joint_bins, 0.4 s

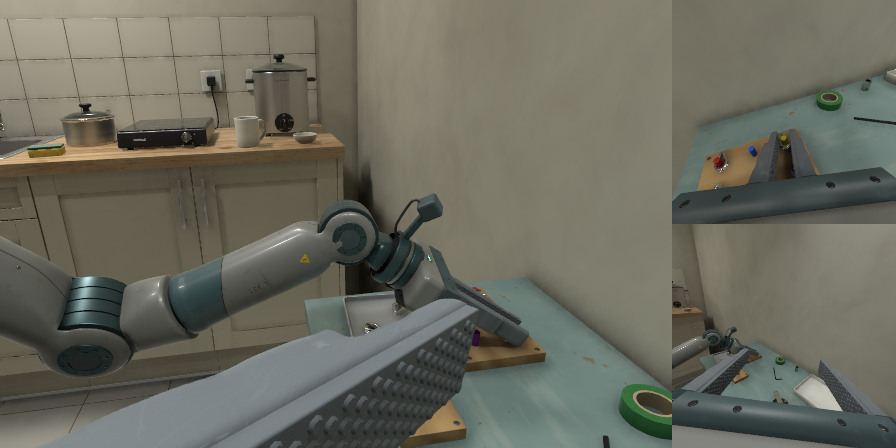R joints 31 22 -8 133 -130 74 7, 628 -113 1098, 72 66 -22, 66 -75 -6, 128. L joints 33 20 -7 82 -150 56 -9, 854 324 833, 82 -17 -54, -21 -98 0, 20. Torso joints 680. Camera 543 -152 1172, 15 93 -34, 99 -17 -2

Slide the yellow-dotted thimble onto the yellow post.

128 128 128 128 128 128 128 255 130 129 128 132 127 133 131 62 128
